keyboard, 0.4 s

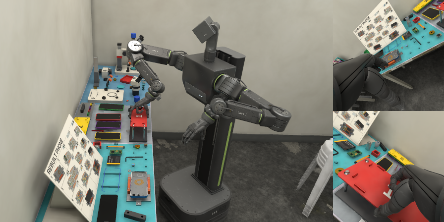R -86 906 1546, 0 98 -21, -98 -4 -20, 54, tips 11 -4 104, 17 29 61, 3 96 105, -11 94 100, -16 28 52. L 186 810 1199, 0 100 0, 94 0 33, 81, tips 13 10 103, 18 -89 104, 3 -90 105, -11 -90 102, -24 -88 86. Base. Camera 1016, 4 48 87, 100 -7 0

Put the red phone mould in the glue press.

R> f9 s1 x15
